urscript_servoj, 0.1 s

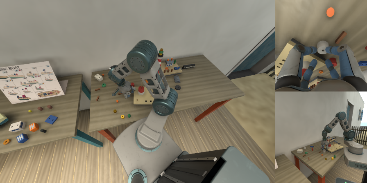R joints 65 -93 25 122 22 37 51, 446 -98 62, 5 -30 -95, 81 -55 22, 45, tips 0 -32 158, 32 0 157, 0 33 157, -32 0 157. Torso joints 591. Base. Head -35 54. Camera 0 121 753, 48 -34 -81, -58 -82 0
servoj([1.1349, -1.6302, 0.4326, 2.1228, 0.3757, 0.6514, 0.8954])
rq_move(183)
set_thumb([0.000, -0.032, 0.158])
set_index([0.032, 0.000, 0.157])
set_middle([0.000, 0.033, 0.157])
set_ring([-0.032, 0.000, 0.157])
set_torso([0.591])
set_base([0.000, 0.000, 0.0000])
set_head([-0.6157, 0.9479])

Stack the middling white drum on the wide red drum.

servoj([1.1355, -1.6290, 0.4320, 2.1220, 0.3745, 0.6520, 0.8933])
rq_move(185)
set_thumb([0.000, -0.025, 0.160])
set_index([0.027, 0.000, 0.158])
set_middle([0.000, 0.040, 0.157])
set_ring([-0.039, 0.000, 0.157])
set_base([0.000, 0.000, -0.0002])
